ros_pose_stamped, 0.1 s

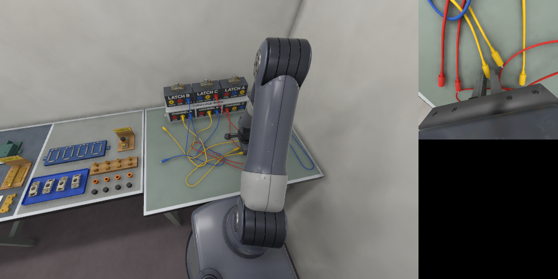R 408 -128 16, 0 -10 -100, 100 3 0, 11. Base. Camera 12 138 753, 56 -12 -82, -20 -98 0
pose: {position: {x: 0.4079, y: -0.1276, z: 0.0156}, orientation: {x: 0.697, y: 0.715, z: -0.035, w: 0.035}}
gripper: {position: 0.0113}
base: {forward: 0.0000, left: 0.0000, turn_left: 0.000}

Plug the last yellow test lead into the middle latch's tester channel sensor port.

pose: {position: {x: 0.4078, y: -0.1260, z: 0.0152}, orientation: {x: 0.696, y: 0.715, z: -0.049, w: 0.044}}
gripper: {position: 0.0263}
